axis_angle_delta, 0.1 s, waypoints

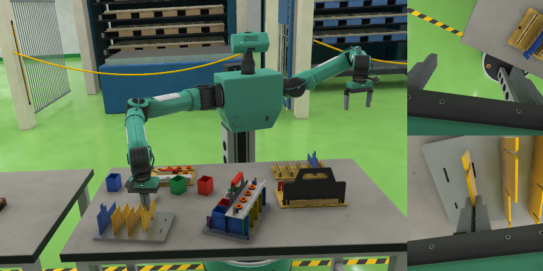R 622 -629 101, -1 2 -100, -38 -92 -2, 3. L 377 437 312, 0 0 -100, 0 -100 0, 110. Base. Camera 1841 -678 815, -91 21 -34, 25 97 -5

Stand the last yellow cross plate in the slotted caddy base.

right position: 0.0 0.2 0.2; gripper: 0.0
left position: 0.0 0.0 0.0; rotation: -0.25 -0.97 0.07 0.1
base: 0.0 0.1 0.1
